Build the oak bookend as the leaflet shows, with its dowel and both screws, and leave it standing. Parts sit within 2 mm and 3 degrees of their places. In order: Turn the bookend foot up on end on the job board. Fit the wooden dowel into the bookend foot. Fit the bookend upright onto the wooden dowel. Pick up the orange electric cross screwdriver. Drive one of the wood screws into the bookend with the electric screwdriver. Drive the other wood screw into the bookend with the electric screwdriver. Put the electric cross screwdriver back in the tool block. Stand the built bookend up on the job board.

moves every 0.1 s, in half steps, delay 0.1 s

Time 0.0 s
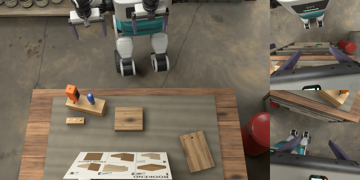C567 R440794446500600500401500487128e397758500 L512784445500600500599500513128e558752492

hold
R500496500 L500496500
R500488500e500488500 L500488500e500488500
R500478500e500476500 L500478500e502476500
R500468500e498466500 L500468500e502464500
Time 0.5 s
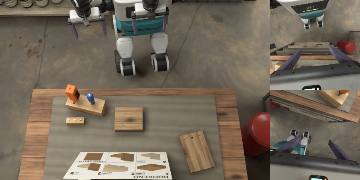C567 R440792446500600500401500487128e397757500 L512782445500600500599500513128e558752492

R500458500e500460500 L500458500e498460500
R500448500e504456500 L498448500e490458502
R500450500e504456500 L500450500e490456504
R500454500e502458500 L500454500e492456506
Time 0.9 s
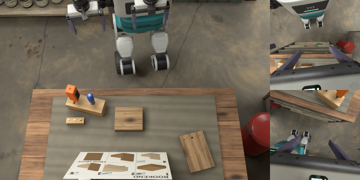C567 R440782446500600500401500487128e398748500 L512772445500600500599500513128e557743493

R500458500e500458500 L500458500e496456504
R500460500e500458500 L500458500e500458502
R500460500e500458500 L500458500e500458500
R500458500e500458500 L500458500e500458500
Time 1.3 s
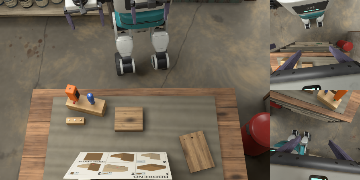C567 R440773446500600500401500487128e398739500 L512762445500600500599500513128e556733493

R500460500e498460500 L500462500e506460496
R500460500e500460500 L500462500e506460496
R500460500e500460500 L500460500e502460498
R500458500e502458500 L500456500e496458504
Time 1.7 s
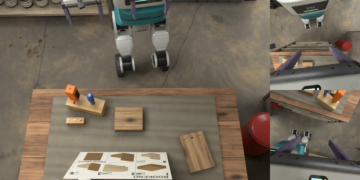C567 R440764446500600500401500487128e398730500 L512754445500600500599500513128e557724493

R500460500e500458500 L500458500e500458500
R500458500e500458500 L500458500e500458500
R500458500e500458500 L500460500e500458500
R500460500e500460500 L500460500e502460500
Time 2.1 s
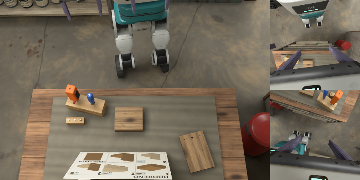C567 R440754446500600500401500487128e398720500 L512744445500600500599500513128e556715493

R500464500e498460500 L500464500e506462496
R500470500e494462500 L500470500e512462495
R500480500e494474500 L500480500e512470497
Re498488500
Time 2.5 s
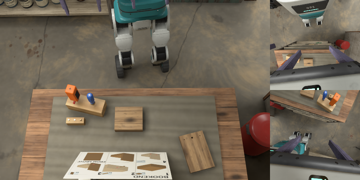C567 R440747447500600500401500487128e397712500 L512737445500600500599500513128e558706493

hold
hold
hold
hold
B503500499
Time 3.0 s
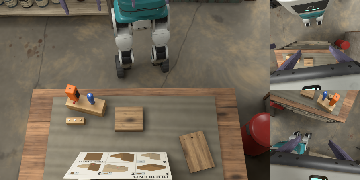C567 R440747447500600500401500487128e397710500 L512736445500600500599500513128e559705492

B512500494
B525500488
B538499482
B548499477
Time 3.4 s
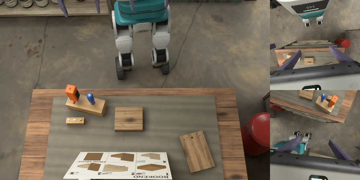C567 R439746442500600499401500490128e397710497 L510736439500600499599500511128e558704486

B556499473
B560499471
B562498470
R498500500 B561498471
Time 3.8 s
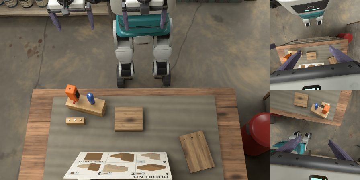C567 R433746422500600500400500498128e396710482 L504736413500600500600500502128e556705458

B557498473
B550499476
B540499480
B529499485
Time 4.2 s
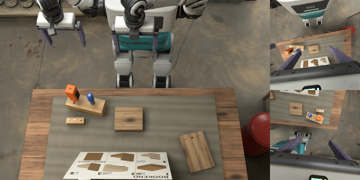C567 R426747403500600500400500506128e394710465 L496736388500600500600500494128e551705429

R501498504 L501498504 B517500491
hold
R503498503
hold
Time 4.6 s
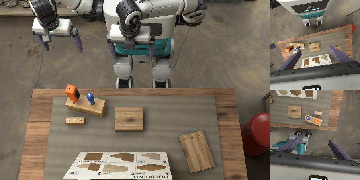C567 R423747398500600500400500508128e393710460 L494736382500600500600500492128e549705418

hold
hold
hold
hold
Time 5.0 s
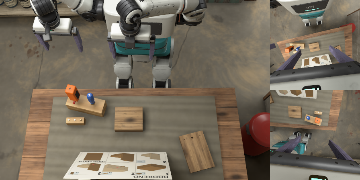C567 R424747399500600500400500508128e393710460 L494736383500600500600500492128e549705419

hold
hold
E499501
E488514
E464541
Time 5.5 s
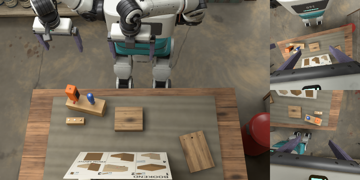C567 R424746399500600500400500508128e393710460 L494736383500600500600500492128e549705419

E437572
E420592
E421591
E440569
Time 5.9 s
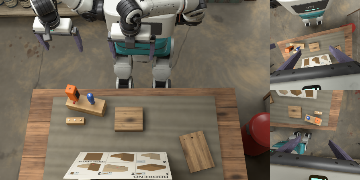C567 R424746399500600500400500508128e393710460 L494736383500600500600500492128e549705419

hold
hold
hold
hold
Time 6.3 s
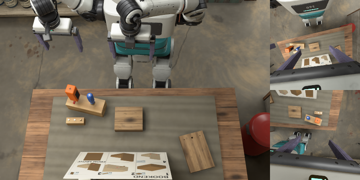C567 R424746399500600500400500508128e393710460 L494736383500600500600500492128e549705419

hold
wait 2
L498520494500510500500
L496544485500520500500
L495568475500532500500
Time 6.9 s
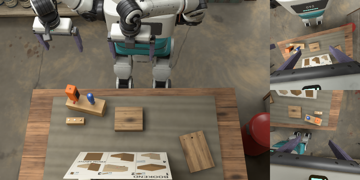C567 R424746399500600500400500508128e393710460 L494738382500600500599500489128e550705418

L493586469500542500500e526518466
L489598468500546500500e522524464
L489600468500546500500e518530459
L491600466500548500500e514536457
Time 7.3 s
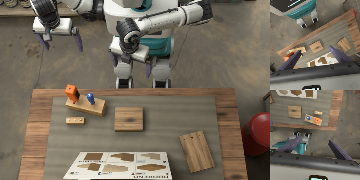C567 R424746399500600500400500508128e393710460 L492756376500600500592500461128e555709411

L491600466500548500500e509540457
L491602466500548500500e506544457
L489600465498548501500e503546459
L489600465498546501500e500548462
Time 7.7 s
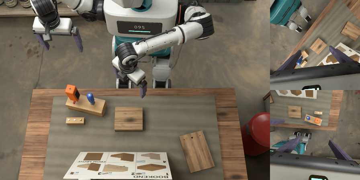C567 R424746399500600500400500508128e393710460 L490779369501600500571500430128e557718401

L491602466500546500500e495550463
L491602466500548500500e491554464
L491602466498548501500e489558465
L491600466498546501500e489558470
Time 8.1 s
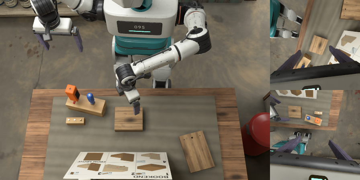C567 R424746399500600500400500508128e393710460 L488801361501600501541500409128e555730392

L490600469498544501500e486558473
L491600474498538501500e485558476
L492598478500532500500e485556481
L496578485500520500500
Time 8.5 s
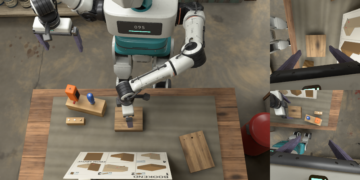C567 R424746399500600500400500508128e393710460 L486824354500600500509500400128e552743386

L498554494
L502528499
L501508502498500501500
hold
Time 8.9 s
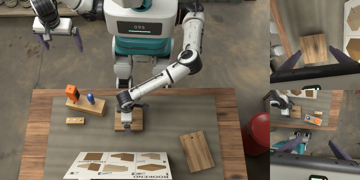C567 R424746399500600500400500508128e393710460 L485837353500600501500501400128e550750384

hold
L497520503
L497540505
L499544506
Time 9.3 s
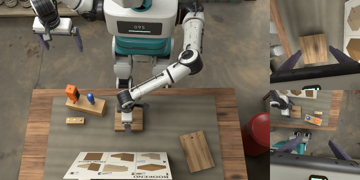C567 R424746399500600500400500508128e393710460 L485838353500600500500500400128e551751384

L500538503
L500520500
hold
hold
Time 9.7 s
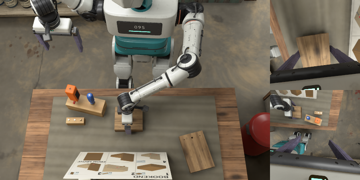C567 R424746399500600500400500508128e393710460 L485846354500600500500500400128e550755383

L500500500500500500472
hold
hold
hold
hold
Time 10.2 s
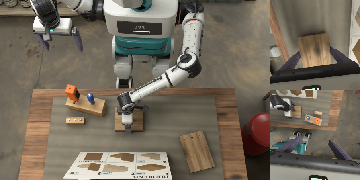C567 R424746399500600500400500508128e393710460 L485846354500600500500500400119e550755383

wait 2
L500480500e498482504
L500460500
L497448500
L498450501
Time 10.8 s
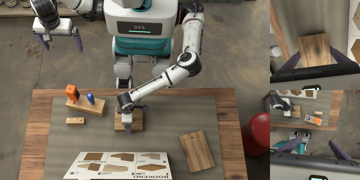C567 R424747399500600500400500508128e393710460 L485842353500600500500500400120e550752383

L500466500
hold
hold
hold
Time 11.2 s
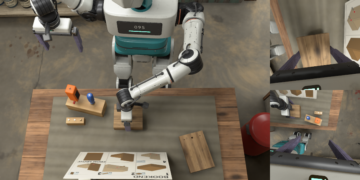C567 R424746399500600500400500508128e393710460 L485836354500600500500500400120e551750384

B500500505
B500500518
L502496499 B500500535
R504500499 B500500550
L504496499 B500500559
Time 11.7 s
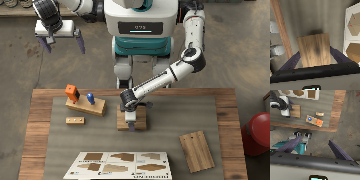C567 R428747395501600500400501503128e394710454 L491836353500600500505500400120e556750387

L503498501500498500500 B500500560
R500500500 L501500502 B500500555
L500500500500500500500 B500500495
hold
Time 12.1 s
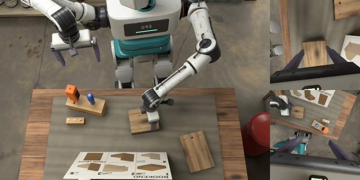C567 R444746383500600500401500485128e400710435 L514835353500600500524500403100e571749398

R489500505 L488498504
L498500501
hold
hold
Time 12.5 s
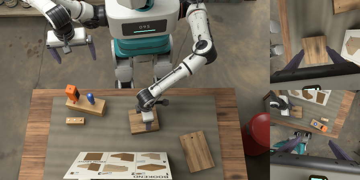C567 R439747386501600500400501490128e398710441 L507835352500600500518500402100e567749394

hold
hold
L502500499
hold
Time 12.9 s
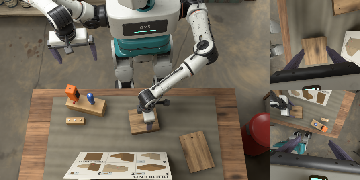C567 R439747386500600500400500490128e398710440 L507835352500600500519500402100e567749394

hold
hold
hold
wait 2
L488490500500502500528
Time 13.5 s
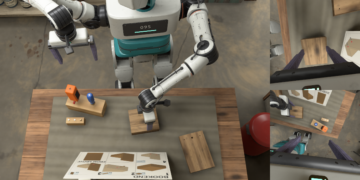C567 R439747386500600500400500490128e398710440 L508835352500600500519500402100e567749394

L477484499500506500500
L479494500
L486508499500502500500
L493510499500502500500
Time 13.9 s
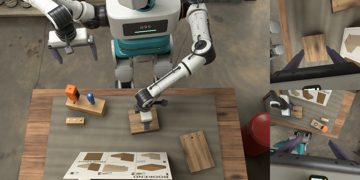C567 R439747386500600500400500490128e398710440 L504833352500600500516500401101e564749394

hold
hold
hold
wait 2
L502516499
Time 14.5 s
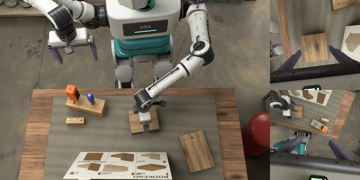C567 R439747386500600500400500490128e398710440 L503835352500600500515500401128e563750394

L502534499
L502540499
L500538500
L500534500e495510498
